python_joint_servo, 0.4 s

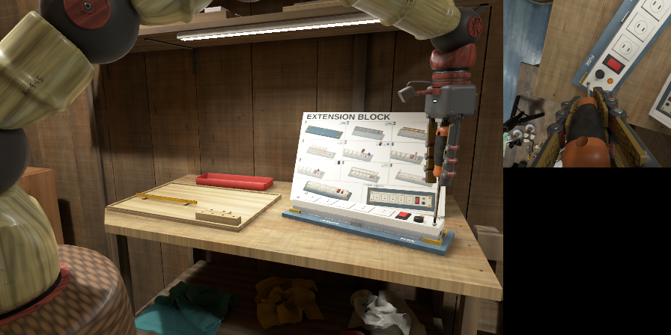R joints 30 44 12 50 0 73 22, 711 -385 958, 0 -1 -100, 79 62 0, 26. Torso joints 140. Base. Camera -48 -530 1130, 74 64 -21, 65 -76 -2
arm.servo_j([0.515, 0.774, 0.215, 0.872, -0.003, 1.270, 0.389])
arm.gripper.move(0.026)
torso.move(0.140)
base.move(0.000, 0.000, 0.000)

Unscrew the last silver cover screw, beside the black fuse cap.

arm.servo_j([0.511, 0.779, 0.213, 0.868, 0.001, 1.270, -0.549])
arm.gripper.move(0.000)
